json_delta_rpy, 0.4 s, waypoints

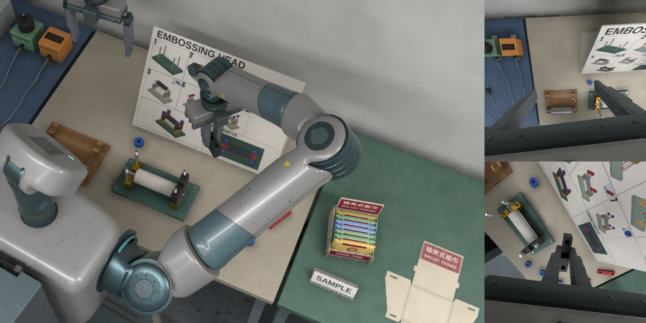R 510 -131 185, 0 -1 -100, 83 -55 1, 17. L 549 210 292, 0 0 -100, 22 -98 0, 128. Base. Camera -295 -490 1617, 48 16 -86, 47 -87 10

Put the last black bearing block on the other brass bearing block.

{"right": {"position": {"x": -76.8, "y": 107.6, "z": -4.3}, "rotation": {"roll": 0.5, "pitch": 0.2, "yaw": -30.5}, "grip": 0.00}, "left": {"position": {"x": -0.1, "y": 0.4, "z": 0.3}, "rotation": {"roll": -0.1, "pitch": -0.1, "yaw": 0.0}}, "base": {"forward": -0.1, "left": 0.0, "turn_left": 0.0}}
